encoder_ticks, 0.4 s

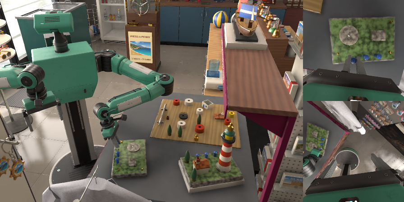R joints 118 35 -98 97 -66 95 -130, 565 -150 341, 0 1 -100, 19 -98 -1, 110. L joints 81 35 -93 118 69 -99 139, 504 144 66, 16 23 -96, 83 -56 0, 16. Torso joints 609. Base. Camera 1501 -84 954, -78 33 -53, 41 91 -2
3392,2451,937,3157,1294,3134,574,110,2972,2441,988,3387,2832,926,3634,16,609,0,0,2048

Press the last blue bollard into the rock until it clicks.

3392,2451,937,3157,1294,3134,574,110,2968,2444,987,3387,2826,931,3633,0,609,0,0,2048
